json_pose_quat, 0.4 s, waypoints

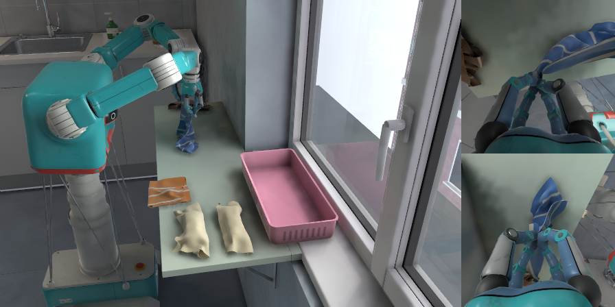R 444 43 145, -3 1 -100, -84 54 3, 0, tips 0 -9 120, 7 0 119, 0 4 118, -6 0 119. L 406 207 143, -2 0 -100, 56 -83 -1, 0, tips 0 3 121, 9 0 122, 0 -5 123, -6 0 124. Base. Camera 376 -1494 768, 12 88 -47, 99 -14 -1
{"right": {"position": [0.444, 0.043, 0.145], "rotation": [0.011, 0.478, -0.878, -0.012], "gripper": 0.000, "thumb": [0.000, -0.009, 0.120], "index": [0.007, 0.000, 0.119], "middle": [0.000, 0.004, 0.118], "ring": [-0.006, 0.000, 0.119]}, "left": {"position": [0.406, 0.207, 0.143], "rotation": [0.002, -0.957, -0.290, 0.007], "gripper": 0.000, "thumb": [0.000, 0.003, 0.121], "index": [0.009, 0.000, 0.122], "middle": [0.000, -0.005, 0.123], "ring": [-0.006, 0.000, 0.124]}, "base": [0.000, 0.000, 0.000]}

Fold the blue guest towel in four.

{"right": {"position": [0.450, 0.019, 0.182], "rotation": [0.010, 0.452, -0.892, -0.005], "thumb": [0.000, 0.005, 0.110], "index": [-0.014, 0.000, 0.104], "middle": [0.000, -0.013, 0.104], "ring": [0.015, 0.000, 0.104]}, "left": {"position": [0.423, 0.184, 0.180], "rotation": [0.000, -0.985, -0.171, 0.007], "thumb": [0.000, -0.015, 0.107], "index": [-0.019, 0.000, 0.100], "middle": [0.000, 0.025, 0.097], "ring": [0.027, 0.000, 0.097]}}
